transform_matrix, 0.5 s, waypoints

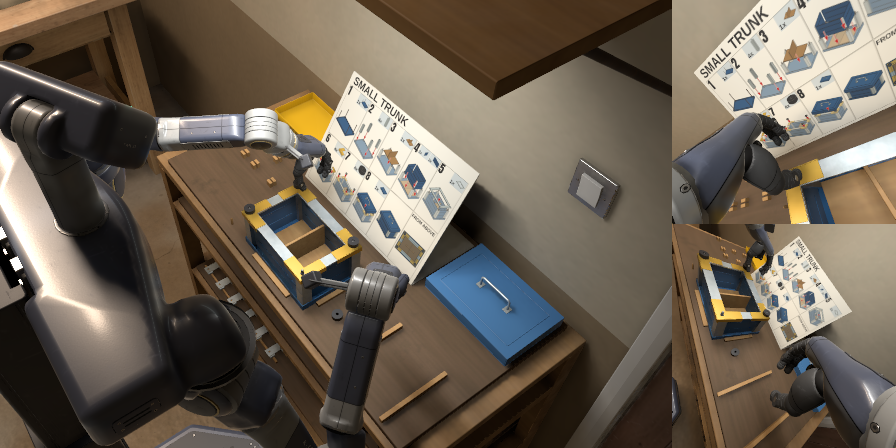R 412 -148 218, 0 0 -100, 77 63 0, 34, tips 15 22 124, 23 71 126, 7 72 125, -10 40 66, -21 39 59. L 549 248 141, 0 0 -100, -99 -14 0, 49, tips 20 -17 124, 24 -80 126, 6 -80 125, -10 -40 66, -21 -39 60. Base. Camera -32 -646 1222, 38 53 -76, 81 -59 0
right matrix: -0.635 0.773 0.002 0.412 0.773 0.635 0.003 -0.148 0.001 0.003 -1.000 0.218; gripper: 0.034; thumb: 0.015 0.022 0.124; index: 0.023 0.071 0.126; middle: 0.007 0.072 0.125; ring: -0.010 0.040 0.066; little: -0.021 0.039 0.059
left matrix: 0.136 -0.991 0.002 0.549 -0.991 -0.136 -0.003 0.248 0.003 -0.001 -1.000 0.141; gripper: 0.049; thumb: 0.020 -0.017 0.124; index: 0.024 -0.080 0.126; middle: 0.006 -0.080 0.125; ring: -0.010 -0.040 0.066; little: -0.021 -0.039 0.060
base: 0.000 0.000 0.000

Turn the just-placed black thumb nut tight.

right matrix: -0.642 0.767 0.000 0.412 0.767 0.642 0.000 -0.148 0.000 0.000 -1.000 0.218; thumb: 0.015 0.022 0.125; ring: -0.010 0.040 0.065; little: -0.022 0.039 0.059
left matrix: 0.179 -0.984 -0.003 0.543 -0.984 -0.179 0.004 0.273 -0.004 0.002 -1.000 0.140; gripper: 0.054; thumb: 0.012 -0.011 0.124; index: 0.024 -0.081 0.126; ring: -0.010 -0.041 0.065
base: 0.000 0.000 0.001
